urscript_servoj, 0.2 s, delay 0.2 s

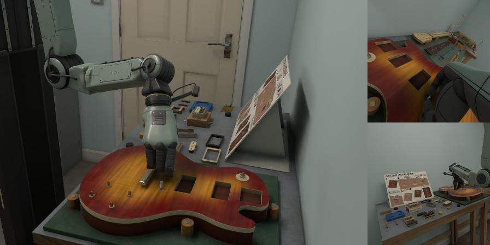R joints 2 1 105 -29 -83 60, 553 -104 60, 8 4 -100, 47 -89 0, 5, tips 22 39 129, 24 71 131, 8 54 86, -14 50 77. Torso joints 779. Base. Camera 891 -732 498, -40 83 -39, 89 45 5
servoj([0.0353, 0.0123, 1.8402, -0.5146, -1.4429, 1.0405])
rq_move(244)
set_thumb([0.022, 0.039, 0.129])
set_index([0.024, 0.071, 0.131])
set_middle([0.008, 0.054, 0.086])
set_ring([-0.014, 0.050, 0.077])
set_torso([0.779])
set_base([0.000, 0.000, 0.0000])

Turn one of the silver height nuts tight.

servoj([0.0349, 0.0129, 1.8392, -0.5145, -1.4427, 1.0413])
rq_move(232)
set_thumb([0.018, 0.036, 0.129])
set_index([0.028, 0.075, 0.130])
set_ring([-0.014, 0.050, 0.076])
set_base([0.000, 0.000, 0.0001])
